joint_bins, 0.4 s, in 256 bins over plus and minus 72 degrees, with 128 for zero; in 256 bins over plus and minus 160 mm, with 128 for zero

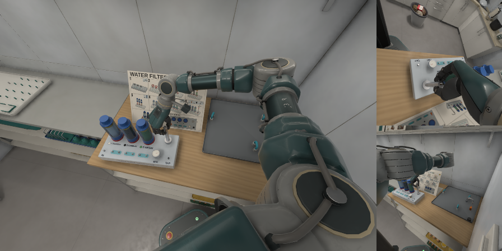R joints 78 45 -98 94 104 -60 -63, 488 -107 168, 5 -18 -98, -25 95 -19, 10, tips 14 33 124, 23 58 125, 6 60 125, -10 41 57, -21 40 52. Torso joints 828. Base. Head -27 56. Camera 118 -37 737, 50 -25 -83, -45 -89 0

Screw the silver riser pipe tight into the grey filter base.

130 136 122 146 85 148 226 0 128 128 128 128 128 128 128 127 128 128 129 127 128 128 128 128 128 128 128 128 128
